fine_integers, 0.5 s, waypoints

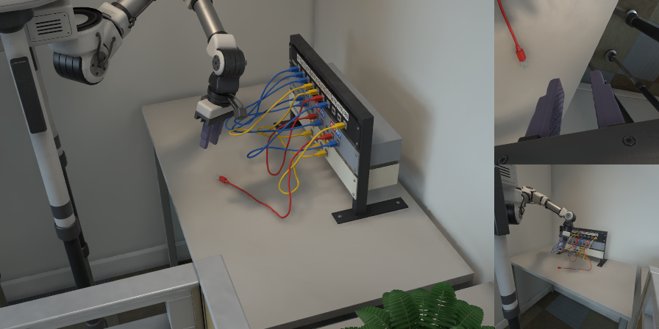R 505 -122 191, -28 5 -96, -81 -54 20, 28. Base. Camera 193 -1484 1111, 23 78 -58, 95 -32 -4
50543,-12168,19116,26544,-14543,-4153,2841,0,0,0

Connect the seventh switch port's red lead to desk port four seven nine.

53758,-6977,20524,26783,-19263,-4613,2841,1,-1,0
